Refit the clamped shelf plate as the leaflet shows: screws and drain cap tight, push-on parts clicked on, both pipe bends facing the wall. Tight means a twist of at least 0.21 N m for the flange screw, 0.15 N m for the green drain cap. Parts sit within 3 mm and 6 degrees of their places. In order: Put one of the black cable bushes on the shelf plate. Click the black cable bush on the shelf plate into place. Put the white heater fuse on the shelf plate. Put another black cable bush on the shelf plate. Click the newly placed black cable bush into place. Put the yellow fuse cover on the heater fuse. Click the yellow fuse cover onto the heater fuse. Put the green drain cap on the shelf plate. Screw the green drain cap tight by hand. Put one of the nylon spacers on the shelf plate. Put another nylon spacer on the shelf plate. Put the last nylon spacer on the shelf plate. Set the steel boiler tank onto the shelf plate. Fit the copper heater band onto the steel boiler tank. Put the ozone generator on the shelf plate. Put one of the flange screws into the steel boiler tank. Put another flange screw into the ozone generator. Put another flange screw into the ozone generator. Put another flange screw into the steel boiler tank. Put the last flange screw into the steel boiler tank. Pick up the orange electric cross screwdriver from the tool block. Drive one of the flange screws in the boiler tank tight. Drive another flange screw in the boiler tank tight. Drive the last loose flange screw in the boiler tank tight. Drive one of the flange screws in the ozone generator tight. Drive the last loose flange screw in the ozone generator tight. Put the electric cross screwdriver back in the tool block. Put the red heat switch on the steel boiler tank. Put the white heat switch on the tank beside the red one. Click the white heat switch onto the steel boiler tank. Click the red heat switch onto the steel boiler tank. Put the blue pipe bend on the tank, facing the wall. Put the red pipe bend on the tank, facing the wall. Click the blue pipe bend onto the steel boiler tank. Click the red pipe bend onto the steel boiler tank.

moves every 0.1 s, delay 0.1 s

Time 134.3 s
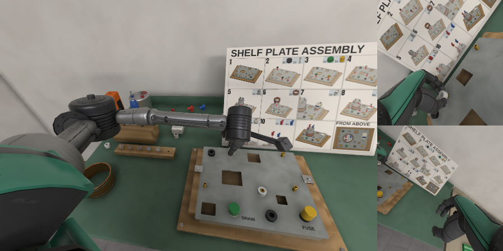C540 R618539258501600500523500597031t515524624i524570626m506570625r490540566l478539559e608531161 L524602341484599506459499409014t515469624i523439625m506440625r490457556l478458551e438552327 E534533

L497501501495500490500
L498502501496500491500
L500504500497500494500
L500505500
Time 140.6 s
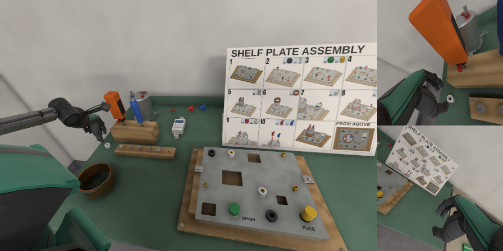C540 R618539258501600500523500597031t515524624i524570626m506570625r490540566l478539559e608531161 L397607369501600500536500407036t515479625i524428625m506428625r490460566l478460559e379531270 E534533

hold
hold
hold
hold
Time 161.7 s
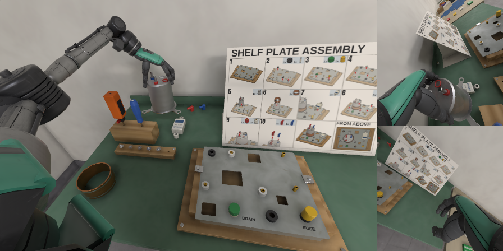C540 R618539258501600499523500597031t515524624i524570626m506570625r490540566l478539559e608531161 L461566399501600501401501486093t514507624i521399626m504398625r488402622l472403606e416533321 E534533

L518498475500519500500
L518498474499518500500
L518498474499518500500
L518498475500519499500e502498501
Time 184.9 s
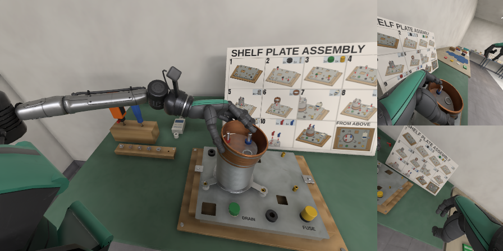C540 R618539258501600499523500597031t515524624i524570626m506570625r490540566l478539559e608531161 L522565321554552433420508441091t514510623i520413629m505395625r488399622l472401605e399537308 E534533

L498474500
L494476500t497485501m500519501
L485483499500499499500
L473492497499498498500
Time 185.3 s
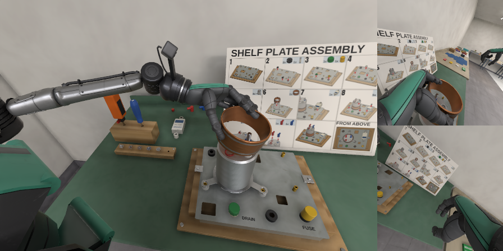C540 R618539258501600500523500597031t515524624i524570626m506570625r490540566l478539559e608531161 L520555321554552433420508441091t513510623i520413629m505395625r488399622l472401605e398535307 E534533

L461503496499497497500t499486501m499519501
L452512495499496497500e469506455
L448516495498496497500
L447516495498497496500
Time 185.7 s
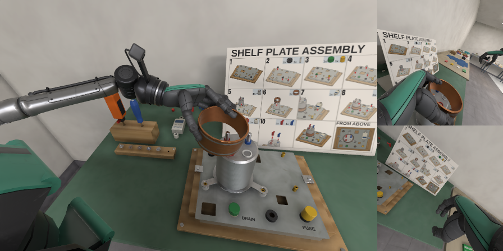C540 R618539258501600499523500597031t515524624i524570626m506570625r490540566l478539559e608531161 L506555319559549436423510437091t514509623i520413629m504394626r487399622l472401605e387536292 E534533

L447519495498497497500t498487501m500522501
L447520495499496497500e488516448
L450525495499496497500e493527450
L455531496499496497500e498523459
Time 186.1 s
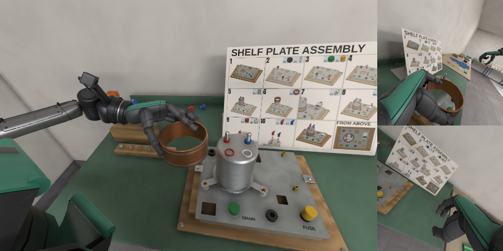C540 R618539258501600500523500597031t515524624i524570626m506570625r490540566l478539559e608531161 L484562317565545439428513432090t516509623i520413629m504394625r487399622l472401605e379540269 E534533

L461539497499497497500e500516470
L467545497499497497500
L472548497499496497500
L475550497499496497500
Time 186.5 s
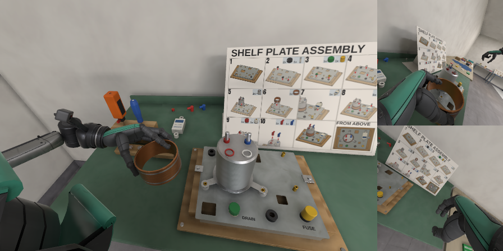C540 R618539258501600500523500597031t515524624i524570626m506570625r490540566l478539559e608531161 L467578315571540442433516428090t516509623i520413629m504394625r487399622l472401605e379548255 E534533

L478547498499497498500
L481542498499497498500
L486535499
L492528499500499500500
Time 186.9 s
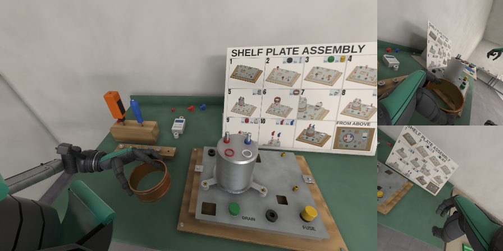C540 R618539258501600500523500597031t515524624i524570626m506570625r490540566l478539559e608531161 L458598314576535446438518424090t516509623i520413629m504394625r487399622l472401605e380553252 E534533

L497521500
L499516500
L499509500
L500502500
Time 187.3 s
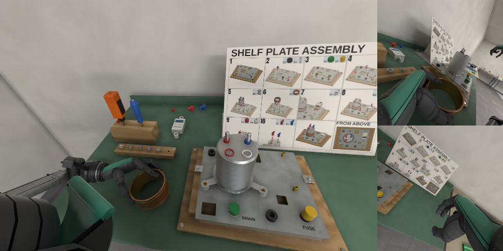C540 R618539258501600500523500597031t515524624i524570626m506570625r490540566l478539559e608531161 L456608314577535447439518423090t516509623i520413629m504394626r487399622l472401605e381557254 E534533

hold
hold
hold
L500500499502499501500
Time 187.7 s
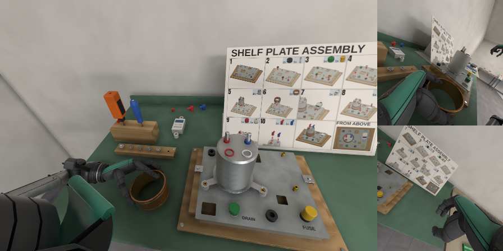C540 R618539258501600500523500597031t515524624i524570626m506570625r490540566l478539559e608531161 L456608314577535447438518423090t516509623i520413629m504394626r487399622l472401605e381557254 E534533

L501500498505498503500
L501501497506498504500
L501500497507499504500
L501501497507499504500
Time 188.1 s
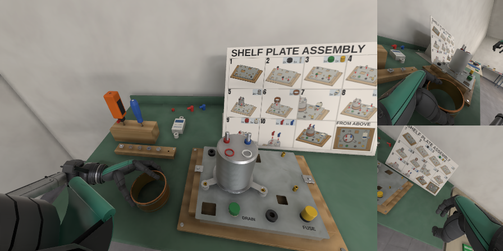C540 R618539258501600499523500597031t515524624i524570626m506570625r490540566l478539559e608531161 L456609314576542451439520423090t516509623i520413629m504394626r487399622l472401605e381556252 E534533

L502501497506498504500
L502500498505498503500
L501500498504499502500
hold
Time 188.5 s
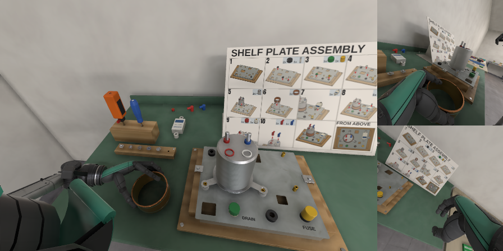C540 R618539258501600499523500597031t515524624i524570626m506570625r490540566l478539559e608531161 L457610313575550457440524424090t516509623i520413629m504394626r487399622l472401605e381555248 E534533

Lt497490501i500499500m500516501r501506501
Lt499497501m500505501r501502501
Lt500501500m500499500r500499500l500499500
Li500499500m500498499r500498500l500498499
Lt500500501i500498500m500497499r500497500l500498499
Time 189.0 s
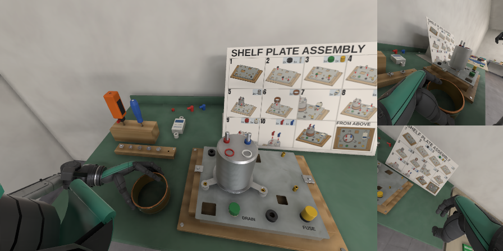C540 R618539258501600499523500597031t515524624i524570626m506570625r490540566l478539559e608531161 L457610312575551457440524424094t515512623i520412629m504393626r487399622l472400605e381555247 E534533

Lt500501500i500497499m500498498r500497500l500498499
Lt500505498i500491497m500495496r500493499l500493496
Lt500511494i500479493m500490493r500489495l499484489
Lt500513493i501470488m500487491r500487493l499483487
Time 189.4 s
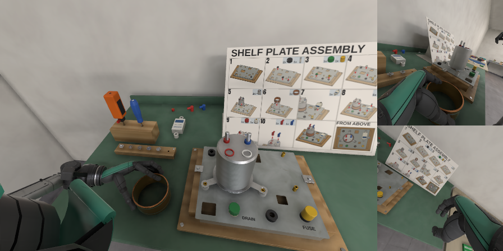C540 R618539258501600500523500597031t515524624i524570626m506570625r490540566l478539559e608531161 L457610313575551457440524424096t516515622i520409628m504388622r487392621l472397603e381555247 E534533

Lt498510494i501477490
Lt500505496i501486492m500496497r500493495
Li500490493m500501501l499497497
Lt501500500i500492494m500503502l500499499
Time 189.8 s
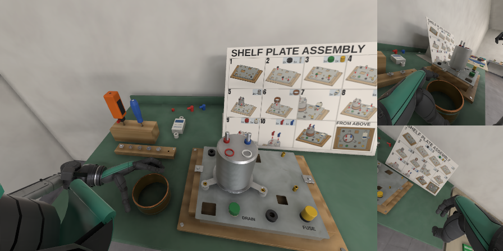C540 R618539258501600499523500597031t515524624i524570626m506570625r490540566l478539559e608531161 L457610313575551457440524424096t515526615i521385620m504377615r487380614l471383592e381555247 E534533

L500499500i500494495m500502502l501500500
L500498500i500496496l500501500
L500497500i501496496
L500497500i501496496l500499500
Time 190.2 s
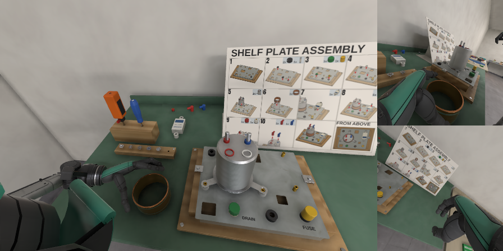C540 R618539258501600499523500597031t515524624i524570626m506570625r490540566l478539559e608531161 L457610313575551457440524424096t515526615i521382618m504379617r487379612l472384593e381555247 E534533

L500497500i500496496
L500496500i500497497
Li500497497
L500498500i500497497
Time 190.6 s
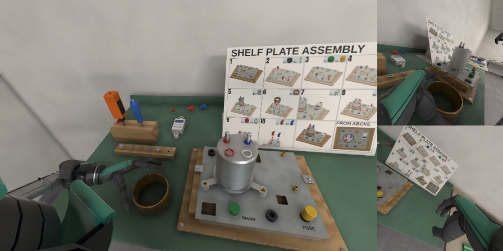C540 R618539258501600499523500597031t515524624i524570626m506570625r490540566l478539559e608531161 L457608313575551457440524424096t515526615i521381618m504379617r487379612l472383592e381554247 E534533

Li500496497
Li500496497
Li501496497
Li501496497
Li500496497
Li500496497
Li500496497
Li500497497
Li500497497
Li500497497
Li501496497
Li501496496
Li500496496
Li500496497
Li500497497
Li500497497
Li500497497
Li500496497
Li501496497
Li501496497
Li500496497
Li500496497
Li500496497
Li500497497
Li500497497
Li500497497
Li501496497
Li501496496
Li500496496
Li500496497
Li500497497
Li500497497
Li500497497
Li500496497
Li501496497
Li501496497
Li501496497
Li500496497
Li500496497
Li500497497
Li500497497
Li500497497
Li500496497
Li500496496
Li500496496
Li500496497
Li501497497
Li501497497
Li500497497
Li500496497
Li500496497
Li500496497
Li500496497
Li500496497
Li501496497
Li501497497
Li500497497
Li500497497
Li500496497
Li500496496
Li500496496
Li500496497
Li501497497
Li501497497
Li500497497
Li500496497
Li500496497
Li500496497
Li500496497
Li500496497
Li501496497
Li501497497
Li500497497
Li500497497
Li500496497
Li500496496
Li500496496
Li500496497
Li501497497
Li501497497
Li500497497
Li500496497
Li500496497
Li500496497
Li500496497
Li500496497
Li501496497
Li501497497
Li500497497
Li500497497
Li500496497
Li500496496
Li500496496
Li500496497
Li501497497
Li501497497
Li500497497
Li500496497
Li500496497
L500501500499500501500i500496497
L502504499498500504500i500496497
